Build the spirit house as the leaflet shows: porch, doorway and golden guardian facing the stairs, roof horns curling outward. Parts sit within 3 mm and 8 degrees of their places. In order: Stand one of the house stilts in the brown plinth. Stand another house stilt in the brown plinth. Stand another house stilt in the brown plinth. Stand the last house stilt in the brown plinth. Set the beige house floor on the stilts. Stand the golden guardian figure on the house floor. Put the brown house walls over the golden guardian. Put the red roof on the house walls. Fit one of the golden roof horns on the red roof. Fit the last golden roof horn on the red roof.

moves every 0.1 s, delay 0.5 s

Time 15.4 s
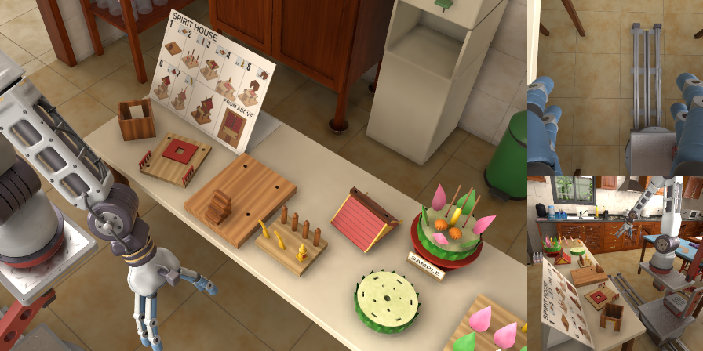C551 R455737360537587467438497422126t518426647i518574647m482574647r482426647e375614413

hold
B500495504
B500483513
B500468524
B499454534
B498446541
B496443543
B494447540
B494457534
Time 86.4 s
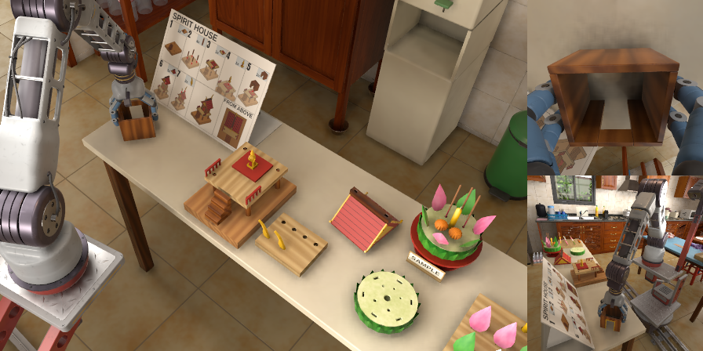C551 R398785545501600499402501481098t518442646i518556647m482556647r482444647e388649485

hold
R500497500
R500492500
R500482500
R500472500
R502464500500501500500
R504462498500504500500
R507469495499509500500
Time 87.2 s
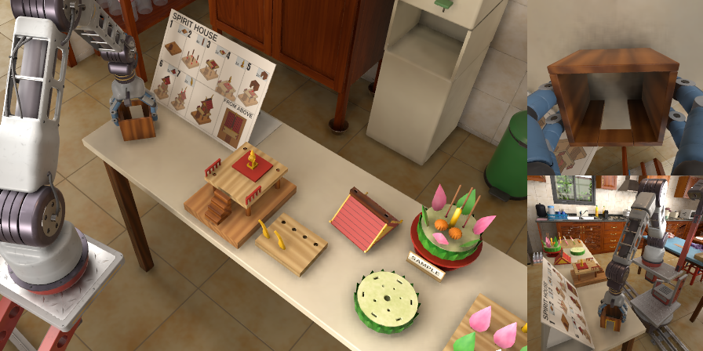C551 R398784545501600499402501481093t519445647i518554647m482554647r482445647e388648484

R510479493499513500500
R513488491499516500500
R515491490499518500500
R516494490499519500500
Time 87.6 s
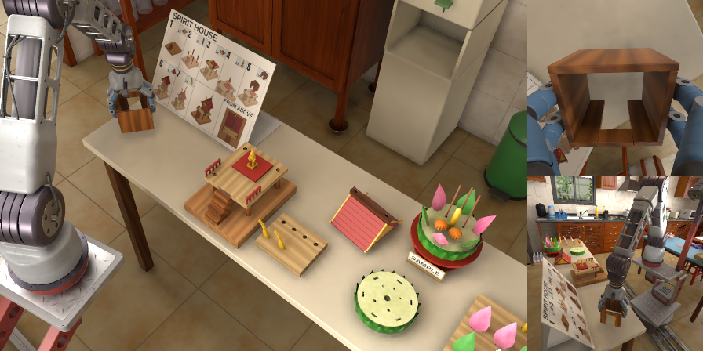C551 R399771544501600499402501483093t519445647i518554647m482554647r482445647e387640477

R516495490499520500500
R515494490499519500500
R515494490499519500500
R515494490500519500500
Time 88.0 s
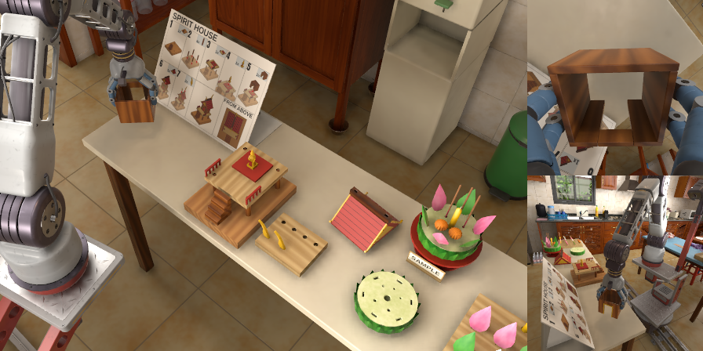C551 R403763541501600498400501503093t519445647i518554647m482554647r482445647e389637473

R515495490500519500500
R515494490499519500500
R515494490499519500500
R515494489499519499500
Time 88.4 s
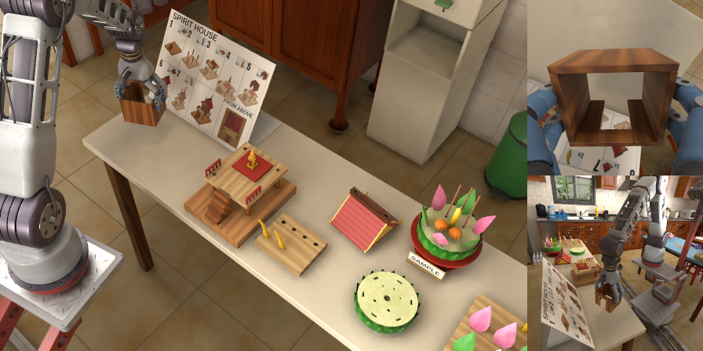C551 R409761537500600497404501528093t519445647i518554647m482554647r482445647e391635470

R515495489499519499500
R515495490499519499500
R515494491500519500500
R515494490500519500500
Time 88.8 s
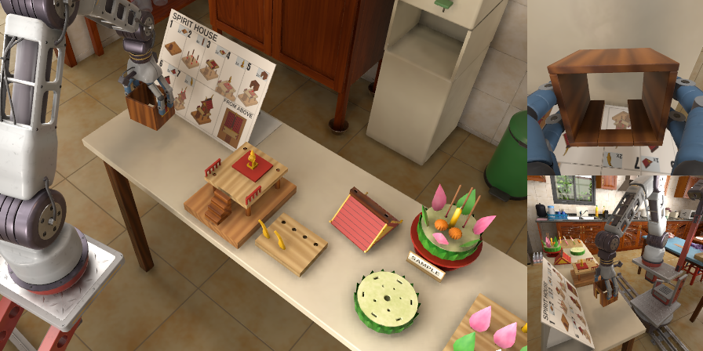C551 R416758533499600496418502557093t519445647i518554647m482554647r482445647e395633466

R516494490499519499500
R515494490499519499500
R515494490500519500500
R515495490500519500500
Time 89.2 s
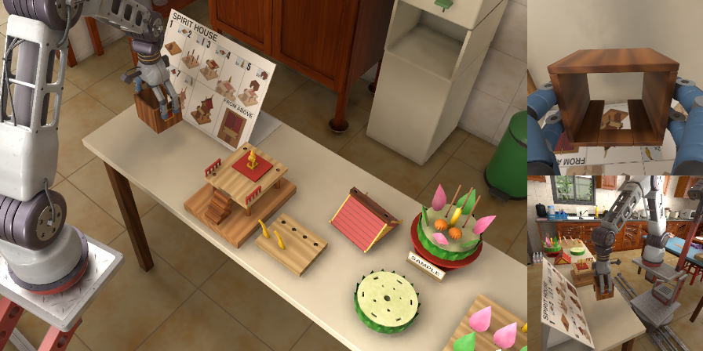C551 R423756528499600495437503578093t519445647i518554647m482554647r482445647e398631463

R515495490499519499500
R514494490499519499500
R515494490500519499500
R515494490500519499500
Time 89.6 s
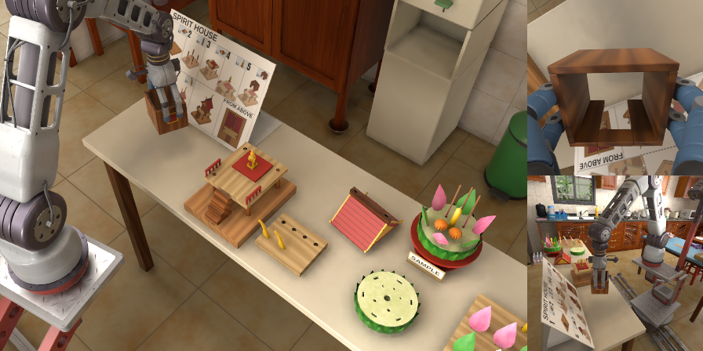C551 R428754524499600495459504591093t519445647i518554647m482554647r482445647e400631461

R515494490500519500500
R514494490500519500500
R515495490499519499500
R515495490499519499500
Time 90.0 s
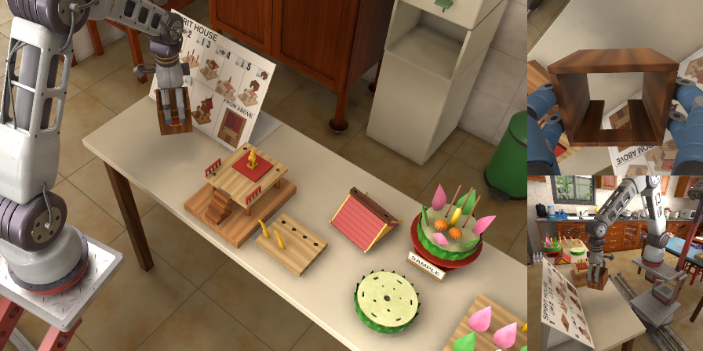C551 R435752520498600495487505599093t519445647i518554647m482554647r482445647e402629458

R515494490500519499500
R514494490500519499500
R515494490500519500500
R515495490500519500500
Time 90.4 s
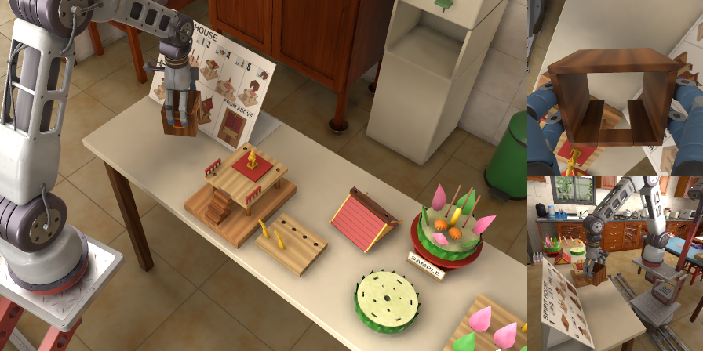C551 R442749515497600495519505598093t519445647i518554647m482554647r482445647e405628454

R515494489500519499500
R515495490500519499500
R515494490500519499500
R515494490500519499500
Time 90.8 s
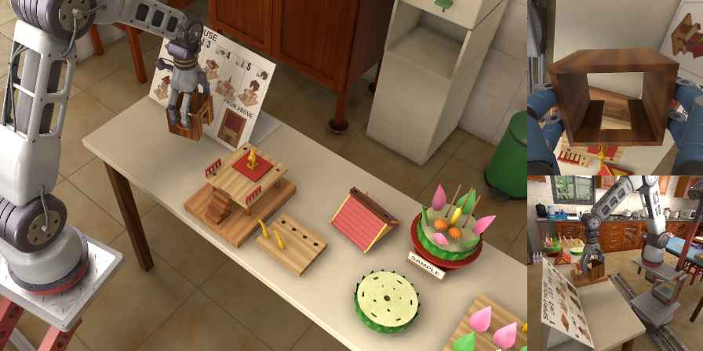C551 R448747511497600495546505589093t519445647i518554647m482554647r482445647e407627451

R515494490500519499500
R515494490500519499500
R514494490500519499500
R514494490500519500500
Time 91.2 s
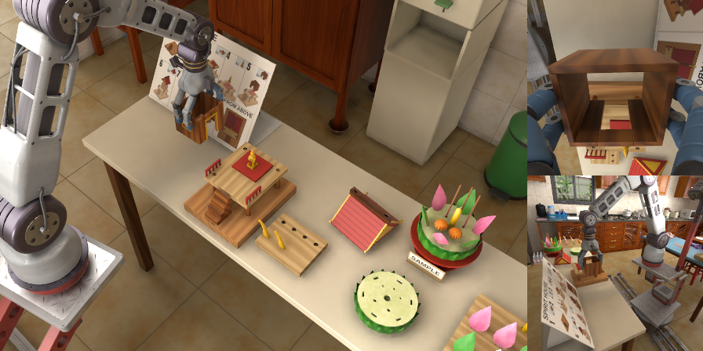C551 R454745507497600496567505574093t519445647i518554647m482554647r482445647e408627448

R515495490500519500500
R515495490500519499500
R515494490500519499500
R515494490500519499500
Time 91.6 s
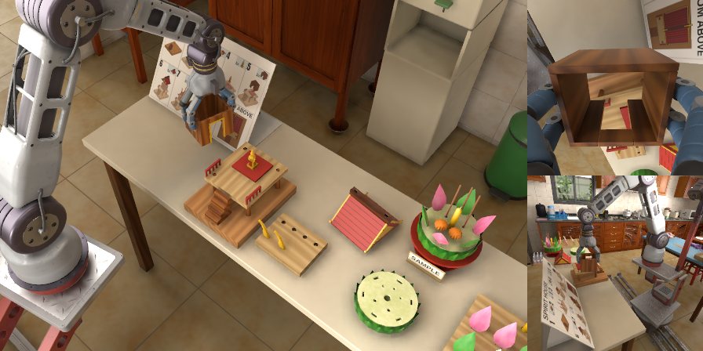C551 R460742503497600497585504552093t519445647i518554647m482554647r482445647e410626446

R515494490500519499500
R515494489500519499500
R514494489501519500500
R515494490501519500500
